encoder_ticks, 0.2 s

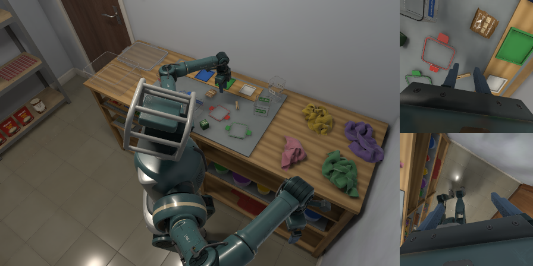R joints -16 134 35 105 -47 90 -146, 384 -289 368, 0 0 -100, 0 -100 0, 110. L joints 111 96 -112 84 -92 88 -47, 330 617 125, 0 0 -100, 59 81 0, 35. Torso joints 421. Base. Camera 151 -598 1254, 0 63 -78, 99 -11 -9
1864,3569,2443,3238,1514,3068,389,110,3307,3141,771,3008,1003,3050,1512,35,421,0,0,2048

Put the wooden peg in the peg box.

1864,3569,2443,3238,1515,3068,389,110,3292,3118,769,3005,1013,3035,1422,35,421,0,0,2048
